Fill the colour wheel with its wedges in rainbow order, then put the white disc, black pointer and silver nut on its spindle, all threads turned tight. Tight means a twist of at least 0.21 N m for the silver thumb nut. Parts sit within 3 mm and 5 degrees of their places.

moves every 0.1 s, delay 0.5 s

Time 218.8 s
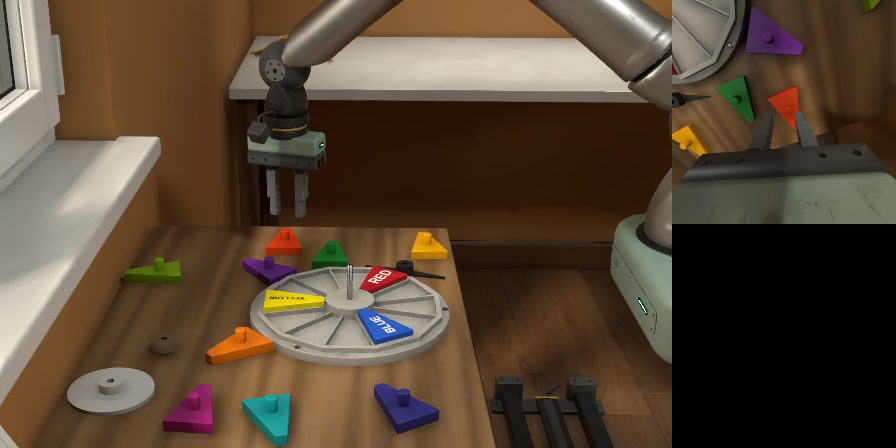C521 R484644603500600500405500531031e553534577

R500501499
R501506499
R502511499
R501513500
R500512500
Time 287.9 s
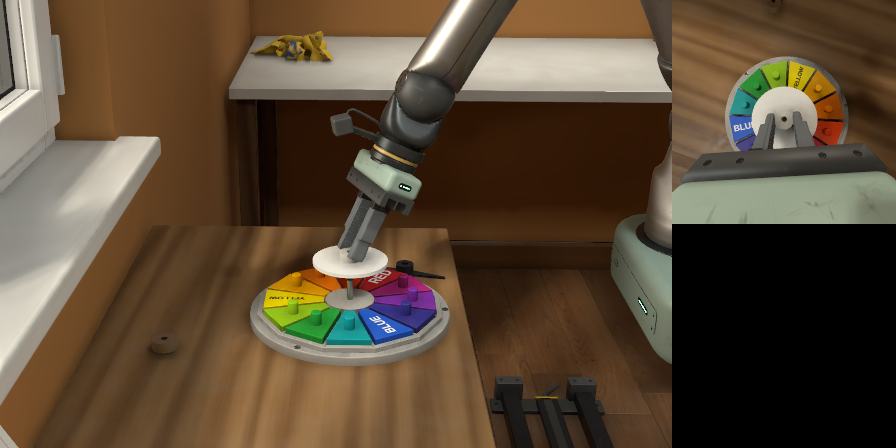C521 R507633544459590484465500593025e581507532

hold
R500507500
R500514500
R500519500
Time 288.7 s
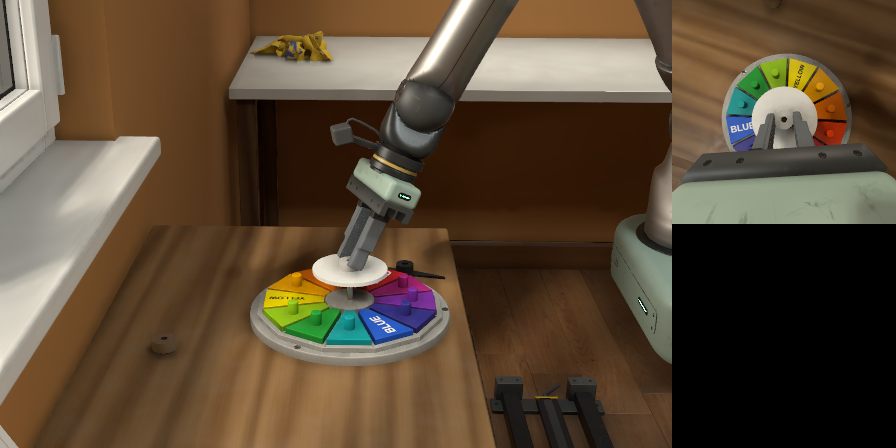C521 R507638544459590484465500593025e576510532

hold
hold
R500501500500500500521
hold
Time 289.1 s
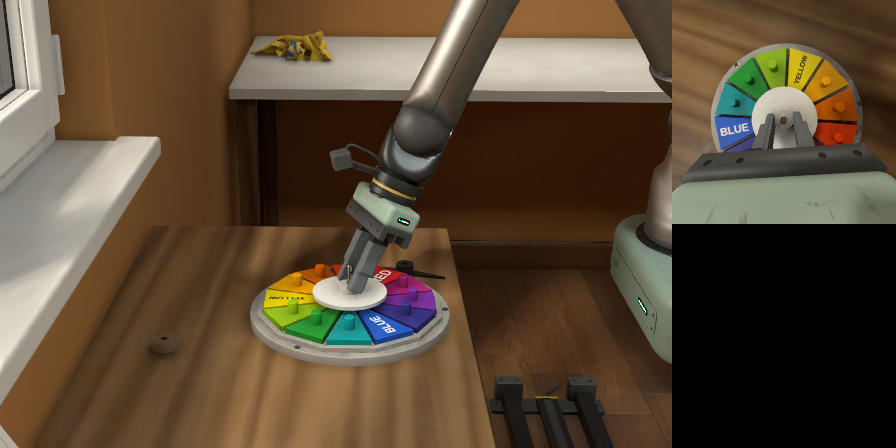C521 R507646544459590484464500593025e570515529

hold
hold
hold
hold
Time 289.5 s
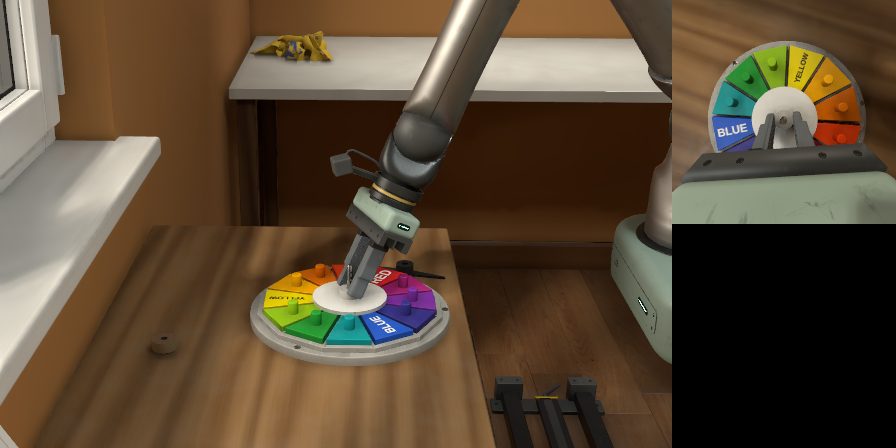C521 R507646544459590484465500593025e569515529

R506492505501500499500
R513485513502499497500e516487508
R521486527503498492500e514489507
R527492540505496486500e506495504
R529501549507495483500e493504499
R529509552508494482500e480514495
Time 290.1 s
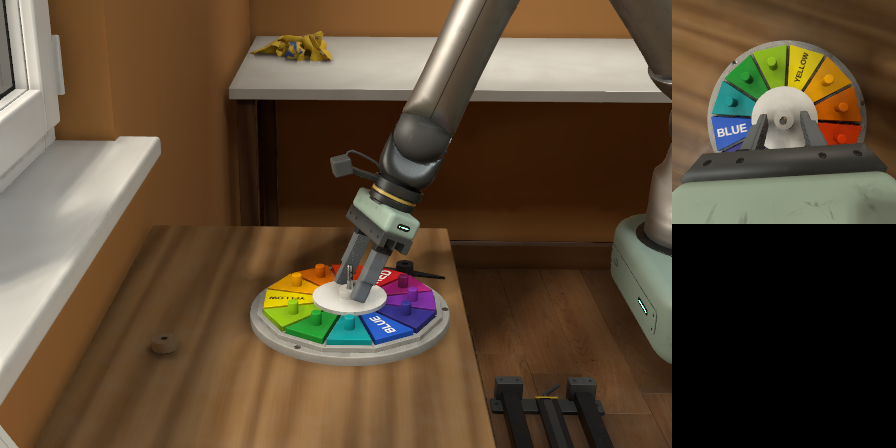C521 R507647544459590484465500593046e569515529

R524513547508495483500
R519515538507496486500
R512514526505497491500
R507511516503499495500
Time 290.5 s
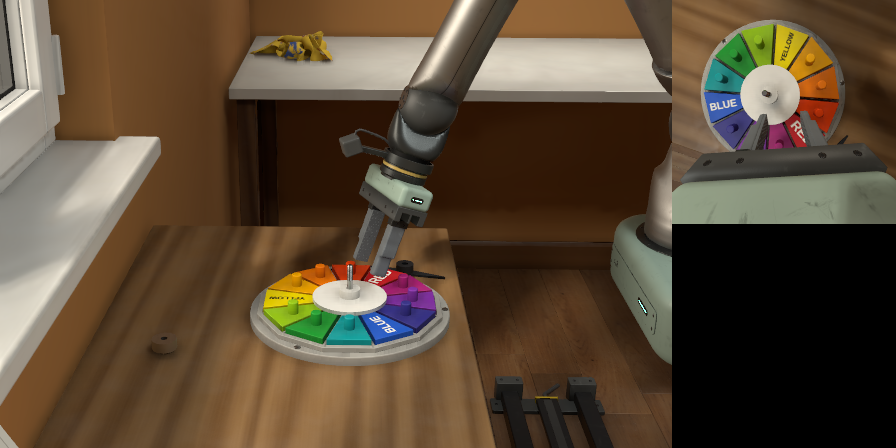C521 R518641558473596489460500592046e573512532

R504506507502499497500
hold
hold
R500504500
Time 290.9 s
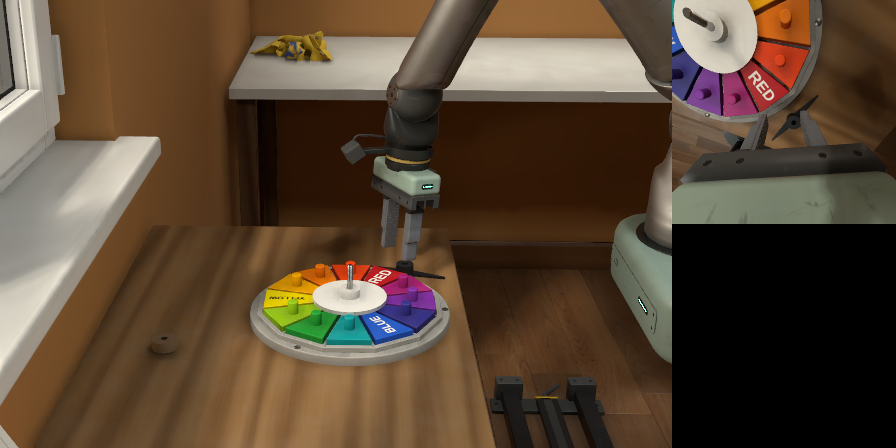C521 R528647577496600498454500589046e563520531

R501509500
R501511500
R500510499
R499507499
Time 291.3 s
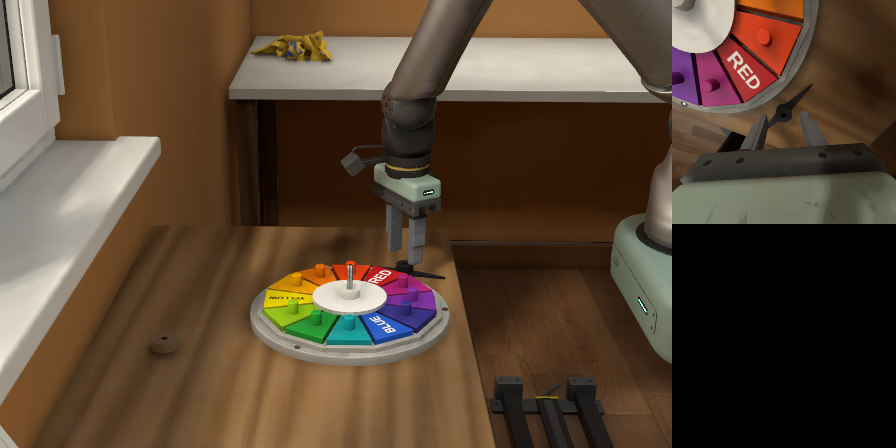C521 R529649580500600500452500588046e561521531

R500504500
R500502500
hold
hold
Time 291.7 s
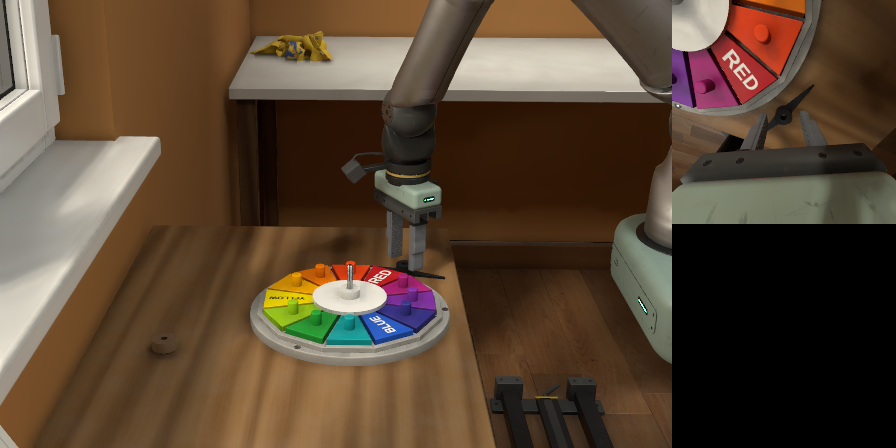C521 R529653580500600500453500588046e559523532

R500500500500500500460
R500500500500500500460
R500500500500500500471
hold
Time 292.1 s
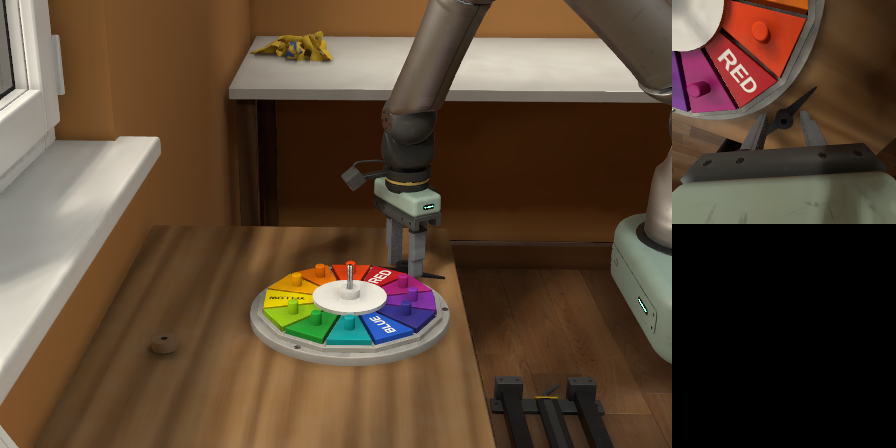C521 R529654580500600500452500588046e558524532

hold
hold
R499490498500503500500
R496480494500507500500e512493485
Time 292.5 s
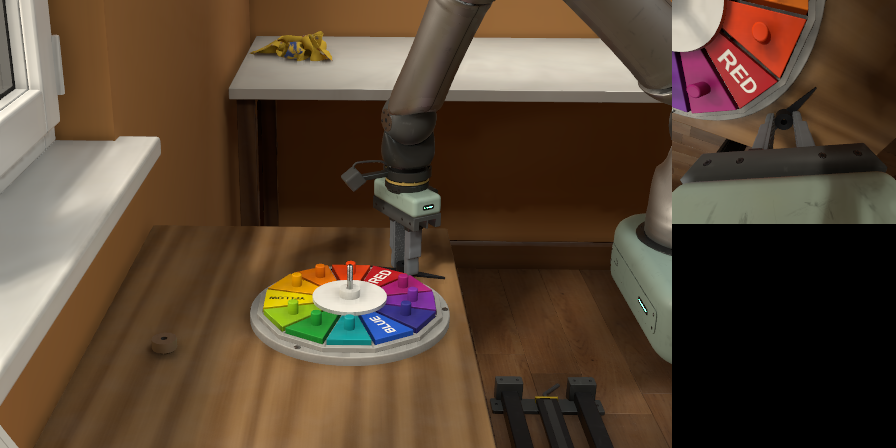C521 R529654580500600500452500588025e558524532

R490473484500516500500e516494473
R484470473500526500500e519496465
R480472466500534500500e517501460
R478478462500538500500e514508459
R476483460500540500500e511513461
R476487461500540500500e508516464
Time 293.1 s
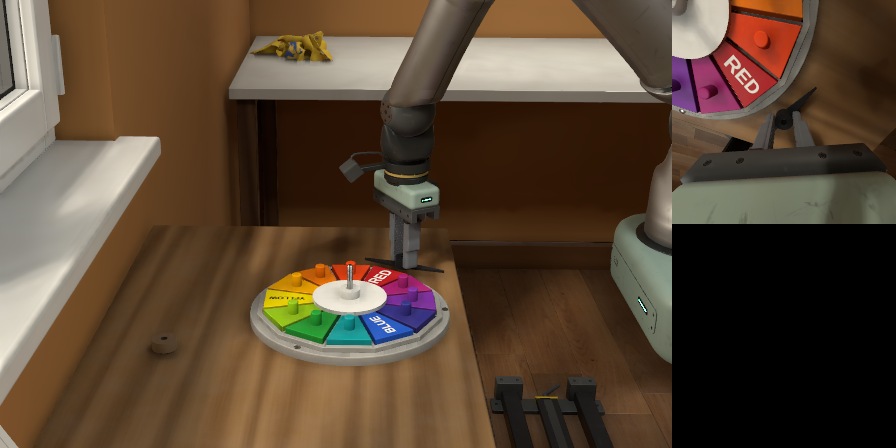C521 R528648578500600500460500592025e563522526

R478491464500537500500e505518469
R481495469500532500500e504517475
R487499478500524500500e502514483
R492502486499515500500e500509490
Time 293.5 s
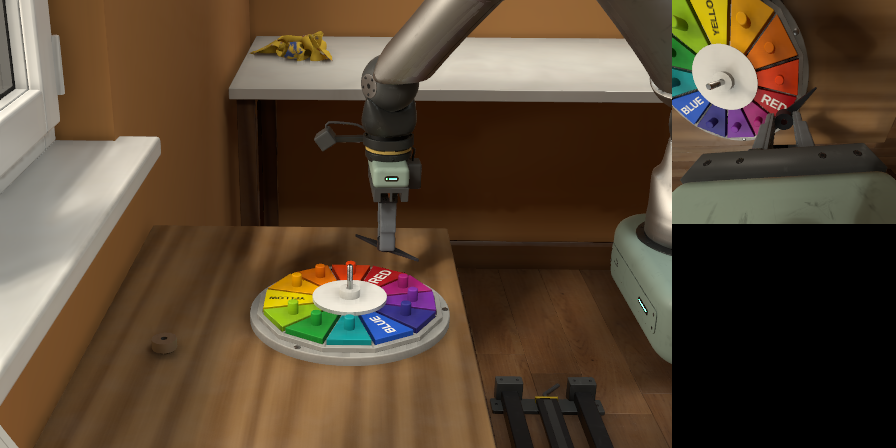C521 R520638564500600500505500600025e568523512

R495502493499507501500
hold
hold
hold
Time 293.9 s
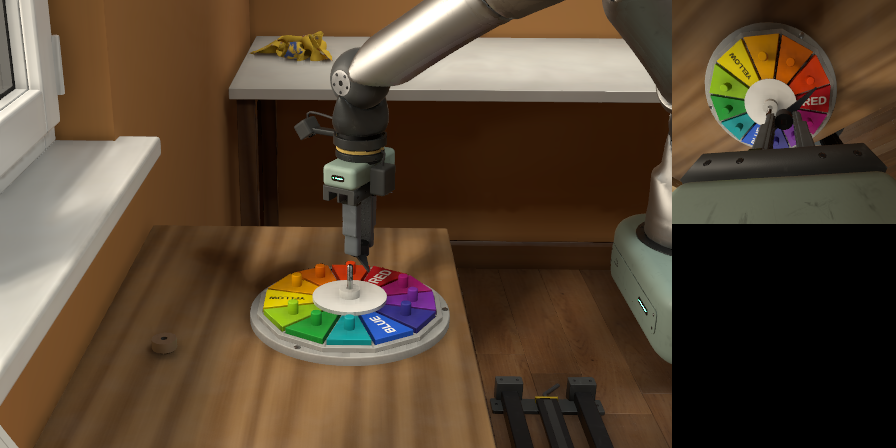C521 R510633548500600501557499582025e571531498

R501501500
R501502500
R500503500
R500505501
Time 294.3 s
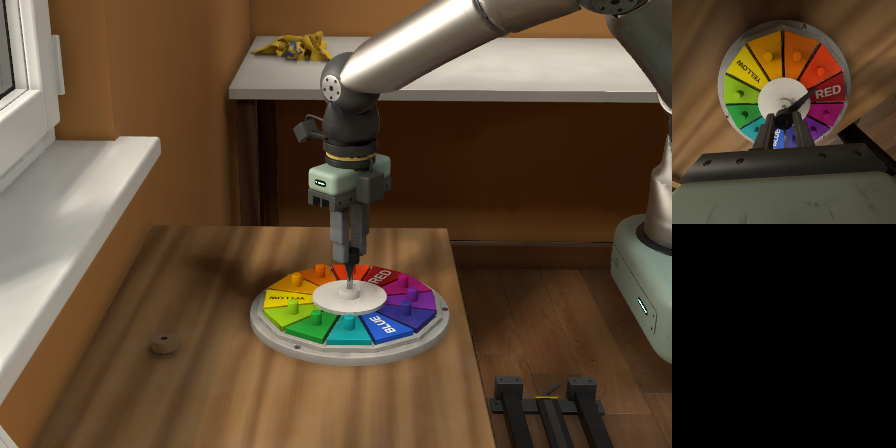C521 R508634544500600500568500573025e571533495

R500506501
R500506500
hold
R500501500
hold
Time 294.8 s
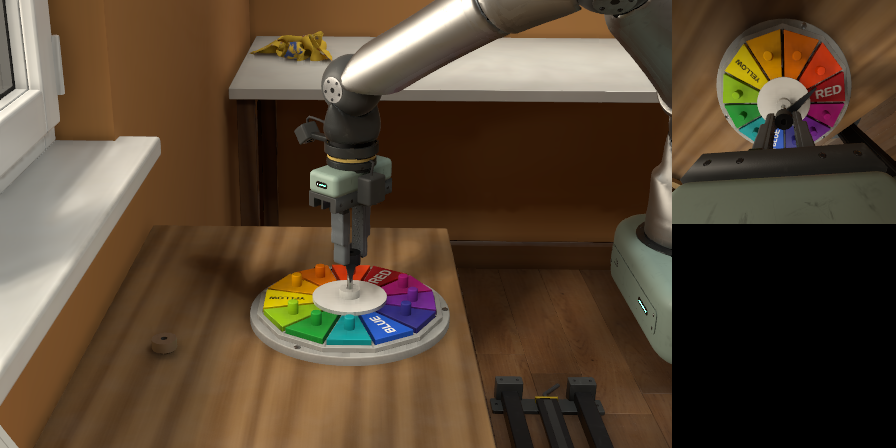C521 R508635544500600500568500573025e571534495

hold
R500508500
R500515500
R500515500
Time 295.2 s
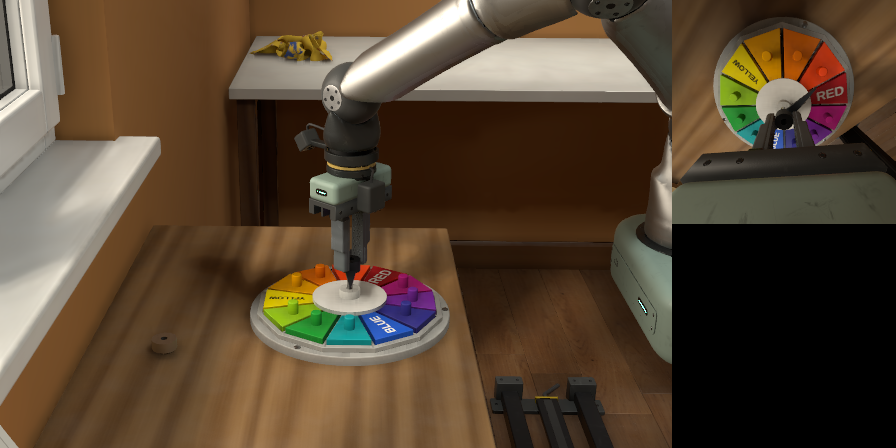C521 R508637544500600500568500573025e570534495

R500512500
R500507500
hold
hold
hold
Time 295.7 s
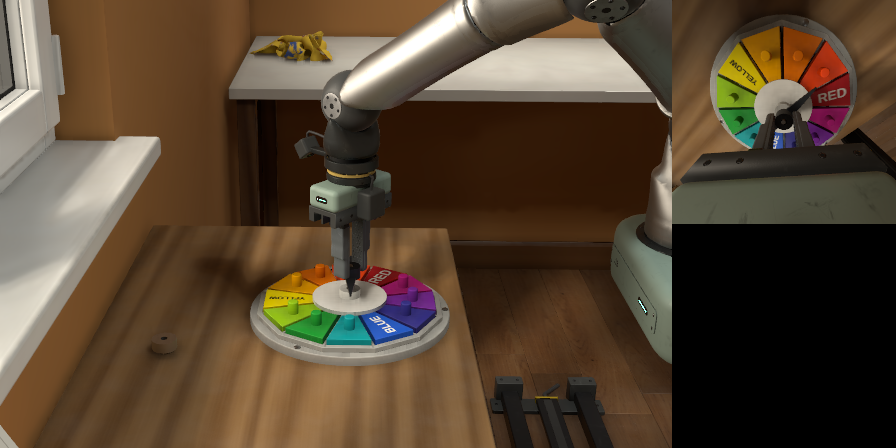C521 R508641544500600500568500573025e568536495

R500500500500499500521
hold
hold
hold
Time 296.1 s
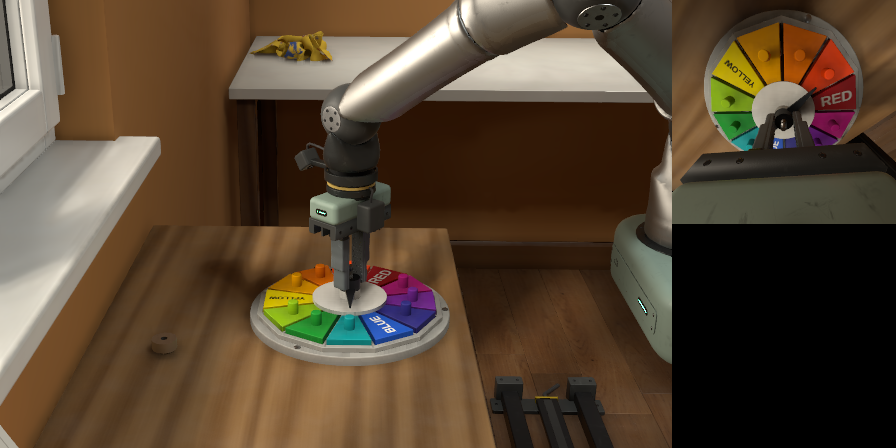C521 R508644544500600500568500573025e567537495

hold
hold
R500491500e504498498
R498481499e507494498
R490476496501495500500e507493500
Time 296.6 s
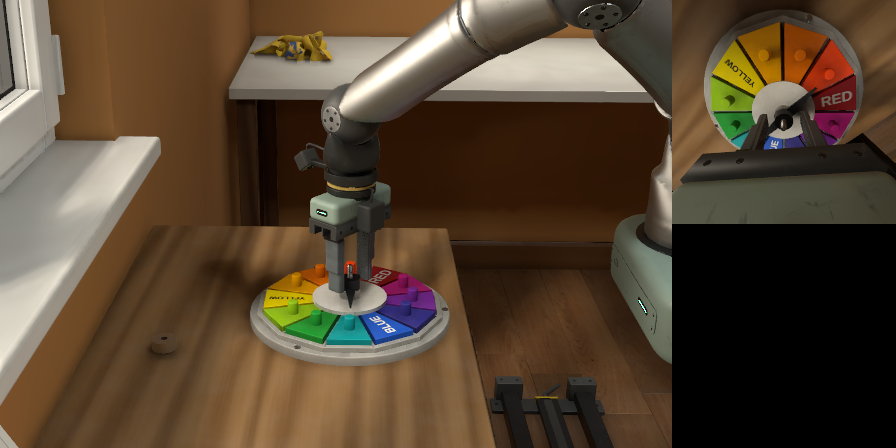C521 R508644544500600500567500574046e567537496

R479477492501489501504e502496502
R465486486501483501500e493504503
R454497481501477502500e483513505
R448506479501474502500e478520506
R449510479501474503500e475523508
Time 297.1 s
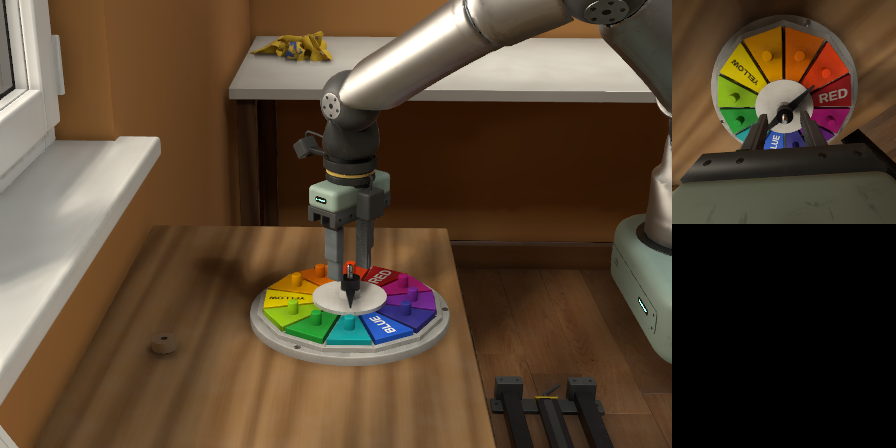C521 R506637544500600500565500576046e569535495

R449514479500475503500e474525511
R449516479500475503500e473528513
R451517480500475503500e473530515
R455518481499477503500e474531517
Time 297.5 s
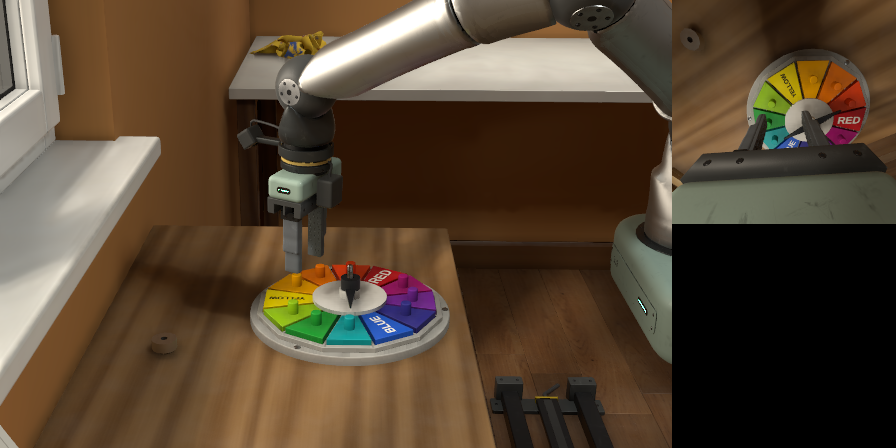C521 R490634537497600501542500591050e566537496

R461517484499481503500
R468515487499485502500
R478512491499489502500
R487509496500493502500
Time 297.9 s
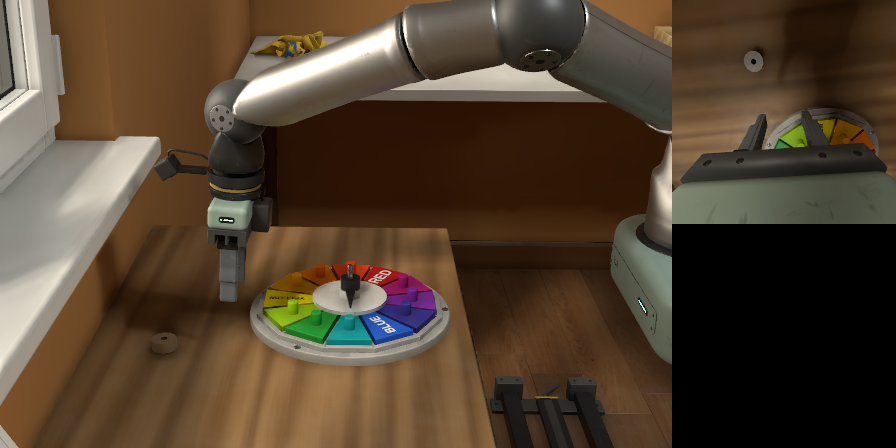C521 R467640528494600501504499600050e554549501

R494504498
R498502499
hold
hold
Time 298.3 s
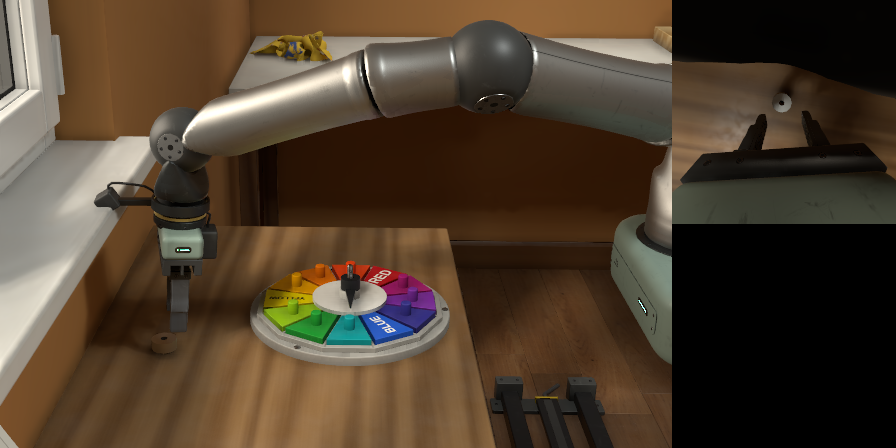C521 R451647521491600498475500597050e542564510

R500505500
R499511500500501500500
R499513500
R499512500
R499509500
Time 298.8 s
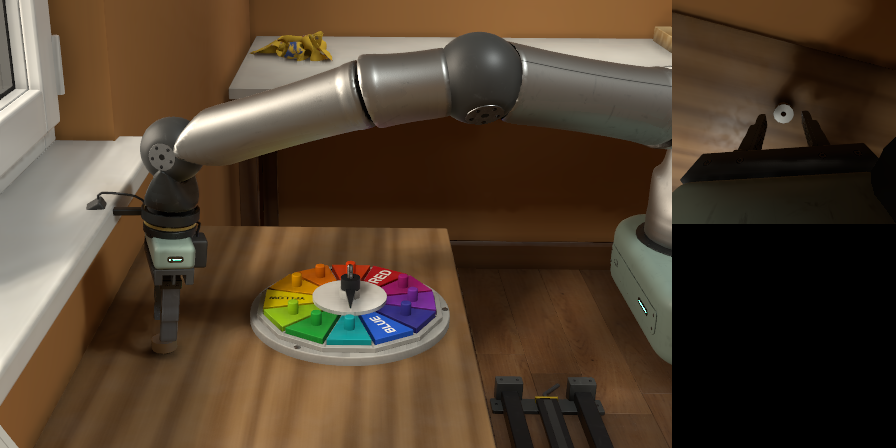C521 R449648521490599498473500596050e542566511

R499505500
hold
hold
R500500500500500500460
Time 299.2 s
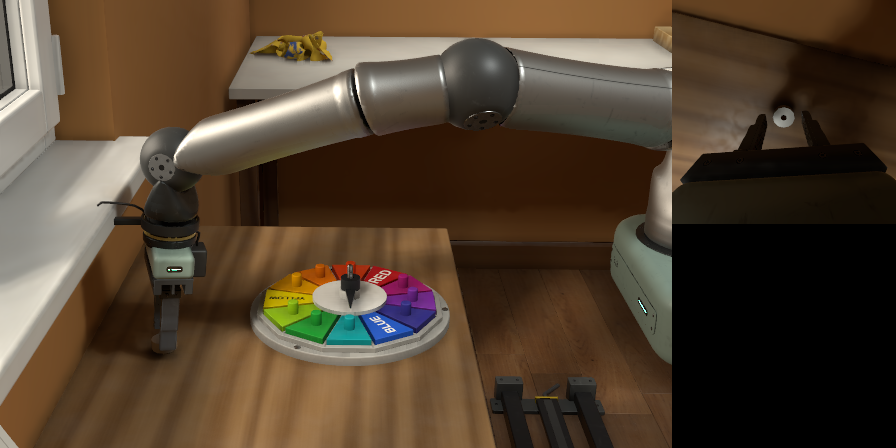C521 R449652521490599498474500596050e541569511

R500500500500500500460
R500500500500500500460
R500500500500500500490
R500500500500500500490
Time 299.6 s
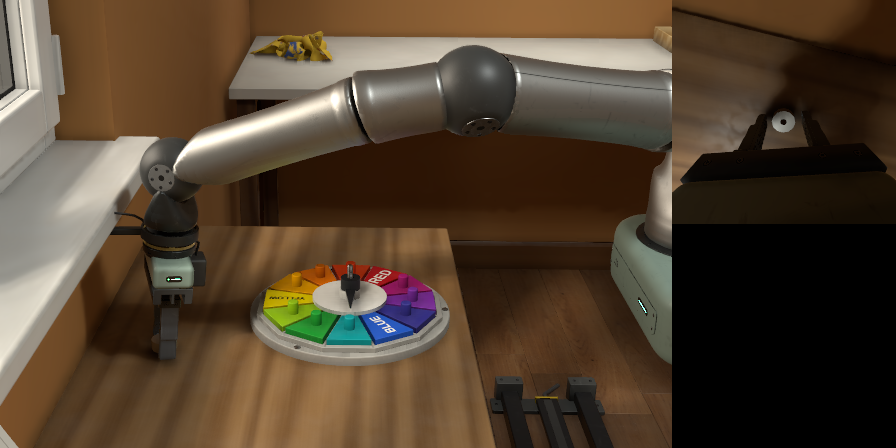C521 R449654521490599498474500596050e540570511

R500500500500500500490
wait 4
R505492502500498500500
R513483505500494500500
R526476510500486500500e516464490
R538476515500478500500e522454491
R547477519500473500500e525448498
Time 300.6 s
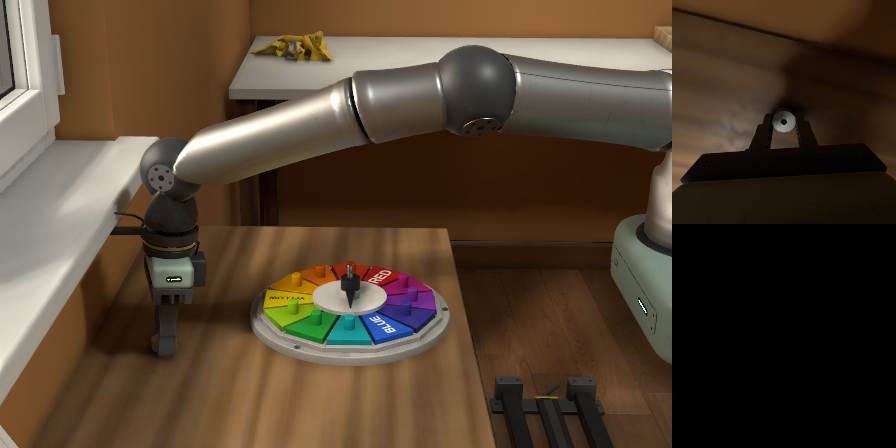C521 R449654521490599498474500596031e540570511

R552480521500470499500e526449505
R554483522500469499500e526452511
R555485523501468499500e526455515
R553487523501469499500e525459518
